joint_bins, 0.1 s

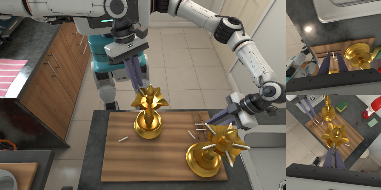R joints 120 13 -98 107 -79 74 68, 413 41 238, 30 14 -95, 42 -91 0, 10. L joints 79 43 -82 48 -70 89 81, 563 324 62, -9 -43 -90, 98 -21 0, 27. Torso joints 379. Base. Camera 781 -15 675, -58 12 -81, 21 98 -1

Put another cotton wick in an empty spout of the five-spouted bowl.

131 131 131 129 132 131 125 38 128 128 128 129 128 128 128 54 128 128 128 128
